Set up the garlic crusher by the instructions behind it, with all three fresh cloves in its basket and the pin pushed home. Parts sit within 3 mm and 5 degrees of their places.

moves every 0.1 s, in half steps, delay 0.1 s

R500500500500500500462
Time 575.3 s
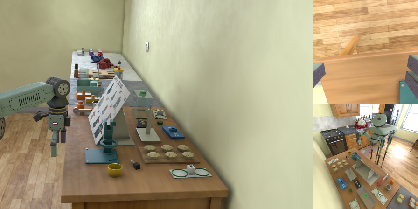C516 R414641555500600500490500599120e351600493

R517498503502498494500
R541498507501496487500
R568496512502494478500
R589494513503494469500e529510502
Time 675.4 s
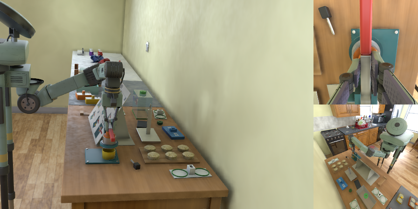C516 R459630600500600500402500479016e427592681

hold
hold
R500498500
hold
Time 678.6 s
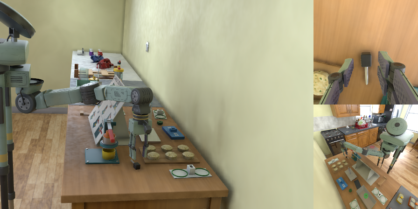C516 R492650582503600494410500455040e429608649

R501566496500496500500
R501548496
R500528497
hold
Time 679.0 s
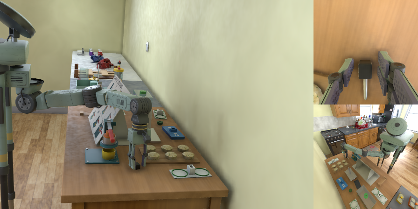C516 R492662581503600494411500454040e431613652

hold
R500500500500500500460
hold
hold
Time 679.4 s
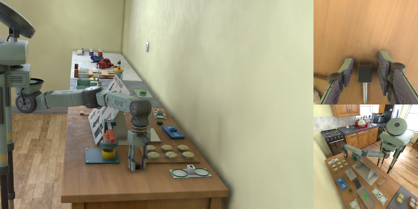C516 R492663581503600494411500454039e431614652

hold
hold
hold
hold
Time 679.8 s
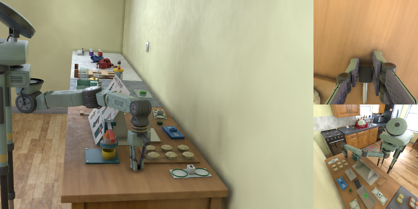C516 R492663581503600494411500454021e431614652

hold
hold
hold
R500472500
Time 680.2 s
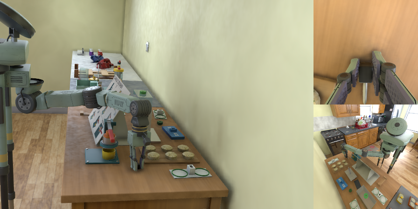C516 R492663581503600494411500454021e431614652

R499442501500502500500
R490416507500510500500
R482404513500520500500
R474402522500534500500
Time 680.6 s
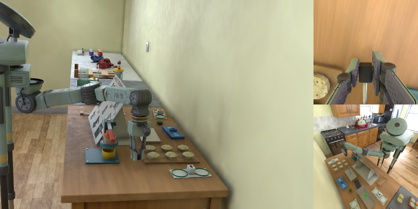C516 R491650582503600494409500458021e429609651

R463404528500546500500
R451414534501554501500
R440422537501562501500
R426432532501568501500
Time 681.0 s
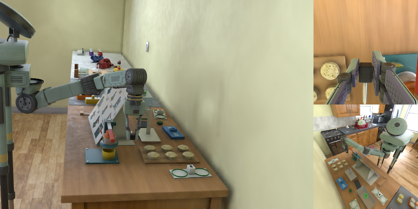C516 R482630588501600493400501492021e428599658

R414444524501568501500
R404458514500568503500
R400470510500568503500
R401482508500568503500
